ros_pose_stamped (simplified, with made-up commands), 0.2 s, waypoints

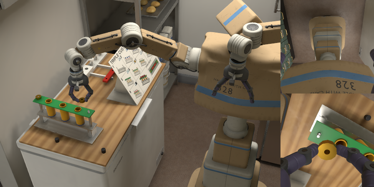R 308 -694 268, 0 0 -100, 38 -93 0, 21, tips 0 -19 144, 0 19 145. L 281 -7 435, 0 0 -100, 0 -100 0, 126, tips 0 75 146, 0 -74 147. Base. Camera 1468 108 1390, -72 -31 -63, -36 93 -5
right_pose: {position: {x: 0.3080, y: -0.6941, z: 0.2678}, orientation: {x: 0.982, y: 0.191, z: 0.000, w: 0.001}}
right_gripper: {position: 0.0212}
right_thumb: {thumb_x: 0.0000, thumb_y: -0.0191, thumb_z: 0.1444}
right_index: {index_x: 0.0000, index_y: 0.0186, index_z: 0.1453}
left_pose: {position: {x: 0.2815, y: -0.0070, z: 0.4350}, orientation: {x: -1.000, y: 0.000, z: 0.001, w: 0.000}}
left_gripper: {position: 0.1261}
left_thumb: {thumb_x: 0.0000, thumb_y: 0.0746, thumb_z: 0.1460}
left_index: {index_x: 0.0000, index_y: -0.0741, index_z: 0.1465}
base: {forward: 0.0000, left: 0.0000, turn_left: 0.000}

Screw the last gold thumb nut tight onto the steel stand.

right_pose: {position: {x: 0.3086, y: -0.6954, z: 0.2667}, orientation: {x: 0.982, y: 0.191, z: -0.001, w: -0.001}}
right_gripper: {position: 0.0065}
right_thumb: {thumb_x: 0.0000, thumb_y: 0.0117, thumb_z: 0.1284}
right_index: {index_x: 0.0000, index_y: -0.0253, index_z: 0.1163}
left_pose: {position: {x: 0.2823, y: -0.0085, z: 0.4346}, orientation: {x: -1.000, y: 0.000, z: 0.001, w: 0.001}}
base: {forward: -0.0166, left: 0.0172, turn_left: 0.000}
